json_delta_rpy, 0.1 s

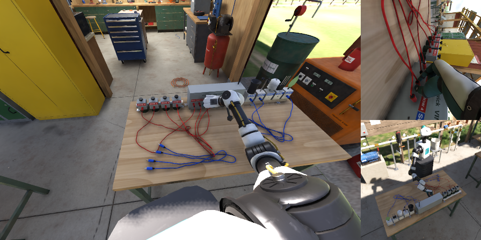R 595 -434 67, 71 -20 -68, 27 96 0, 5, tips 16 32 125, 16 59 126, 7 45 63, -10 43 56, -22 42 51. Base. Head -22 48. Camera 70 -35 635, 61 -25 -75, -37 -93 0

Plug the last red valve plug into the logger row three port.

{"arm": {"grip": 0.12, "thumb": {"thumb_x": -1.8, "thumb_y": -1.0, "thumb_z": 0.0}, "index": {"index_x": -0.9, "index_y": 2.1, "index_z": -0.1}, "middle": {"middle_x": 0.0, "middle_y": -1.0, "middle_z": 5.1}, "ring": {"ring_x": 0.1, "ring_y": -1.1, "ring_z": 2.0}, "little": {"little_x": 0.8, "little_y": -1.0, "little_z": 4.1}}}
